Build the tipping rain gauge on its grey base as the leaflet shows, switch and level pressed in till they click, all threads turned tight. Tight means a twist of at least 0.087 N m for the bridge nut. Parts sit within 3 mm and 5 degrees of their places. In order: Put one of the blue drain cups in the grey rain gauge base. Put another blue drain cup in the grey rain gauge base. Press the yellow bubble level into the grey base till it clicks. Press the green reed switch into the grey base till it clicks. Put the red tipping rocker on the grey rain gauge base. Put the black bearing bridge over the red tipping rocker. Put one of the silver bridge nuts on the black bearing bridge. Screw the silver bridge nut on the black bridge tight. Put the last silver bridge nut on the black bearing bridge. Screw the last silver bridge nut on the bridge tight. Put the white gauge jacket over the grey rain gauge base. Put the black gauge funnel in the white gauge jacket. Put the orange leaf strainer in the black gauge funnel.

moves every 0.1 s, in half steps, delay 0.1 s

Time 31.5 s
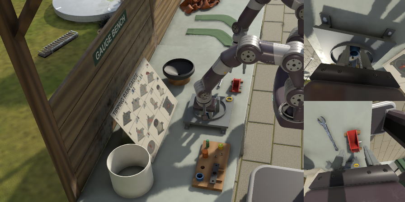C539 R581792653492596474596500472056e620680650 L535802587509595531404500528028e574696557

hold
L502500500500500500510
L502500500500500500507
hold
hold
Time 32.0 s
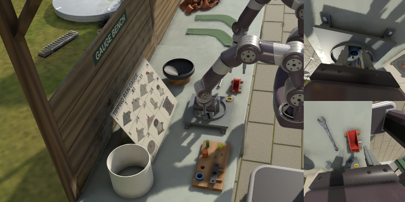C539 R581792653493596474596500472056e620680650 L536802587509595531404500528035e574696557

L501496498
L501486498
L501472496
L499456486500492500500
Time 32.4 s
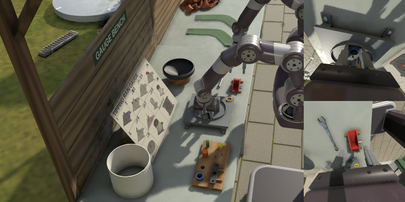C539 R581792653493596474596500472056e620680650 L536801587509595531404500528035e575695557

L499450467498484500500
L496452437498472500500
L491458410498460500500
L488466394498452500500
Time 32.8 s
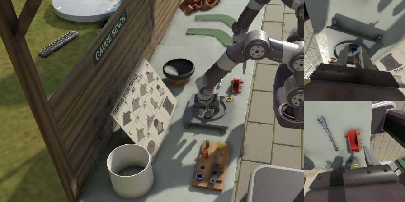C539 R581792653493596474596500472056e620680650 L534791577504595531401500512035e580688552

L488476388498448499500
L489482390496446499500
L487486392496446499500
L488490394496446501500
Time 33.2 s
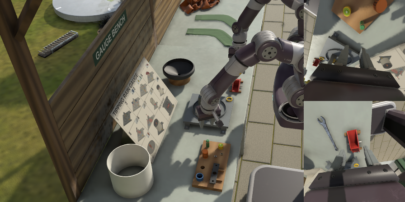C539 R581792653493596474596500472056e620680650 L531786553492595529404500473035e586683542

L490494394496444499500
L489496390496444499500
L486498386496444499500
L486504384496446499500
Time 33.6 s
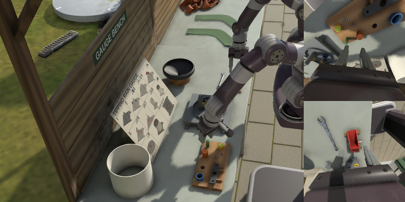C539 R581792653492596474596500472056e620680650 L528784530482596523422500437035e588682534

L486508384496450499500
L487514392496458499500
L488520404498468499500
L487528427498480500500
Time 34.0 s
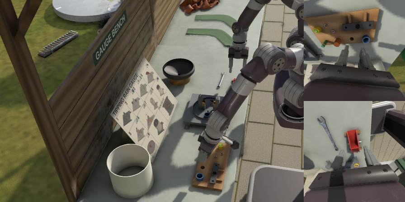C539 R581792653492596474596500472056e620680650 L525787506477596514448500415035e585685525

L489532451
L491528478
L495520495
L498510500
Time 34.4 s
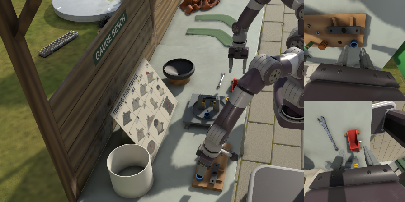C539 R581792653493596474596500472056e620680650 L522793497476596512453500412035e581691518

hold
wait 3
L502498501
L503498503
hold
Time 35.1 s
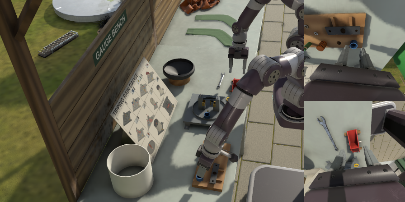C539 R581792653493596474596500472056e620680650 L522794497476596512453499412035e580692518

hold
hold
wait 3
L499512504500500500509
L495528505500500498500
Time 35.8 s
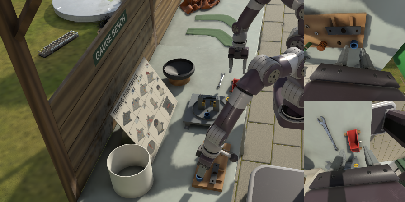C539 R581792653493596474596500472056e620680650 L522794498476596512453499412038e580692518

L493542506
L491544506
L493536506
L497522505
